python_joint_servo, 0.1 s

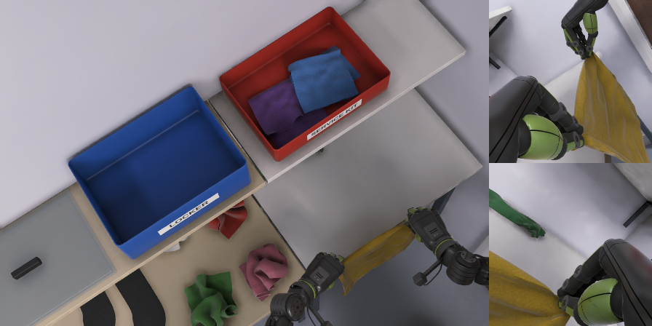R joints 6 39 -36 130 -18 -70 59, 449 -195 134, 45 -5 -89, 89 -8 45, 0, tips 14 40 124, 20 49 125, 4 50 125, -12 47 121, -27 49 109. L joints 60 46 -81 100 111 -29 -52, 452 35 134, 9 -39 -92, -20 89 -40, 0, tips 14 -39 126, 20 -50 125, 4 -51 126, -13 -47 122, -28 -49 110. Torso joints 467. Base. Camera 155 321 1932, 36 -13 -92, -55 -83 -10
right.servo_j([0.098, 0.678, -0.628, 2.277, -0.311, -1.228, 1.030])
right.gripper.move(0.000)
right.move_thumb(0.014, 0.040, 0.124)
right.move_index(0.020, 0.049, 0.125)
right.move_middle(0.004, 0.050, 0.125)
right.move_ring(-0.012, 0.047, 0.121)
right.move_little(-0.027, 0.049, 0.109)
left.servo_j([1.039, 0.795, -1.422, 1.739, 1.938, -0.505, -0.906])
left.gripper.move(0.000)
left.move_thumb(0.014, -0.039, 0.126)
left.move_index(0.020, -0.050, 0.125)
left.move_middle(0.004, -0.051, 0.126)
left.move_ring(-0.013, -0.047, 0.122)
left.move_little(-0.028, -0.049, 0.110)
torso.move(0.467)
base.move(0.000, 0.000, 0.000)

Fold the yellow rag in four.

right.servo_j([0.061, 0.680, -0.637, 2.222, -0.333, -1.153, 1.054])
right.move_thumb(0.019, 0.070, 0.110)
right.move_index(0.019, 0.032, 0.118)
right.move_middle(0.005, 0.043, 0.121)
left.servo_j([0.968, 0.779, -1.408, 1.706, 1.935, -0.477, -0.971])
left.move_thumb(0.018, -0.074, 0.109)
left.move_index(0.019, -0.032, 0.117)
left.move_middle(0.005, -0.041, 0.121)
left.move_ring(-0.013, -0.048, 0.122)
